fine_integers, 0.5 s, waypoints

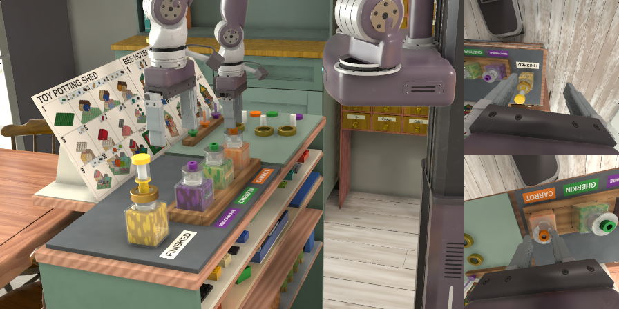R 383 -83 1016, -1 0 -100, 21 98 -1, 39. L 414 394 1154, 1 0 -100, 34 94 0, 94. Base. Camera 120 1490 1534, 16 -92 -36, -99 -15 -4
38254,-8277,101574,-3332,-31175,80,3913,41387,39419,115398,5392,30869,4,9400,0,0,0

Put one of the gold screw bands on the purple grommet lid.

34722,-18344,101607,-3333,-31169,75,7426,41357,39359,115428,5391,30868,8,9400,-11,-13,0
